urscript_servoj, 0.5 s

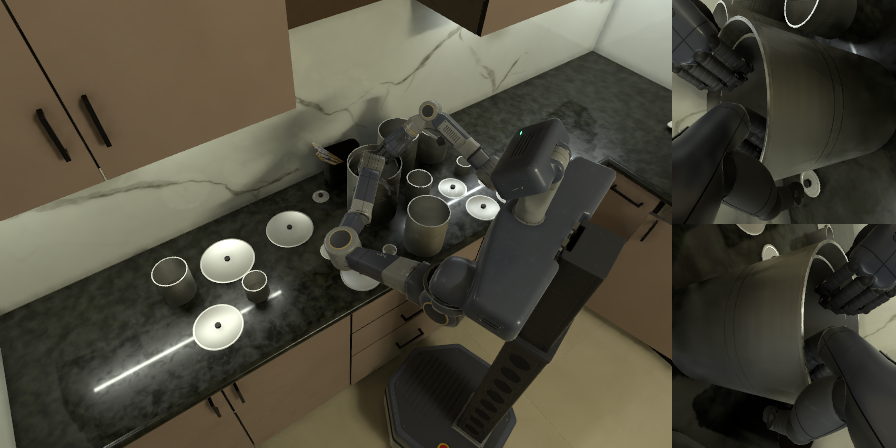R joints 47 60 -44 70 71 -88 -95, 602 -315 202, 48 -13 -87, 4 99 -13, 25, tips 15 26 125, 21 66 125, 4 66 124, -12 70 121, -27 70 109. L joints -2 81 -80 62 64 -59 -29, 594 -127 204, 46 19 -87, -11 98 16, 24, tips 15 -26 125, 21 -62 124, 4 -68 125, -12 -69 121, -27 -71 109. Torso joints 625. Base. Camera -72 763 1321, 42 -48 -77, -77 -64 -2
servoj([0.8246, 1.0434, -0.7626, 1.2196, 1.2470, -1.5297, -1.6616]) # right
rq_move(188) # right
set_thumb([0.015, 0.026, 0.125]) # right
set_index([0.021, 0.066, 0.125]) # right
set_middle([0.004, 0.066, 0.124]) # right
set_ring([-0.012, 0.070, 0.121]) # right
set_little([-0.027, 0.070, 0.109]) # right
servoj([-0.0317, 1.4132, -1.3879, 1.0892, 1.1186, -1.0247, -0.5096]) # left
rq_move(191) # left
set_thumb([0.015, -0.026, 0.125]) # left
set_index([0.021, -0.062, 0.124]) # left
set_middle([0.004, -0.068, 0.125]) # left
set_ring([-0.012, -0.069, 0.121]) # left
set_little([-0.027, -0.071, 0.109]) # left
set_torso([0.625])
set_base([0.000, 0.000, 0.0000])

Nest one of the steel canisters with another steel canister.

servoj([0.8021, 1.1180, -0.7287, 1.2306, 1.2753, -1.5908, -1.6025]) # right
rq_move(183) # right
set_thumb([0.016, 0.026, 0.125]) # right
set_index([0.020, 0.067, 0.125]) # right
set_middle([0.004, 0.068, 0.125]) # right
set_ring([-0.012, 0.069, 0.121]) # right
set_little([-0.027, 0.069, 0.109]) # right
servoj([-0.0464, 1.4853, -1.3480, 1.0842, 1.1687, -1.0939, -0.5252]) # left
rq_move(185) # left
set_thumb([0.015, -0.027, 0.125]) # left
set_index([0.021, -0.067, 0.125]) # left
set_ring([-0.012, -0.069, 0.122]) # left
set_little([-0.027, -0.070, 0.109]) # left
set_base([0.000, 0.000, 0.0002])
